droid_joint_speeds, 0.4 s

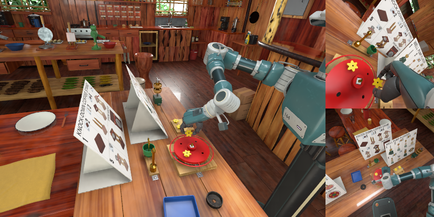R joints 102 25 -107 120 -125 92 -85, 488 -21 113, 4 -26 -97, 100 -2 4, 19, tips 15 24 124, 16 70 125, 7 45 63, -10 42 56, -22 42 51. Torso joints 688. Base. Camera 587 576 593, 3 -85 -52, -100 -6 4

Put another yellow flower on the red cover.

[-0.12, 0.36, 0.14, 0.16, -0.20, -0.34, 0.30, 0.96, 0.000, 0.000, 0.000, 0.000, 0.000, 0.000, 0.000, 0.000, 0.000, 0.000, 0.000, 0.000, 0.000, 0.000, 0.000, 0.000, 0.000, 0.000, 0.000]
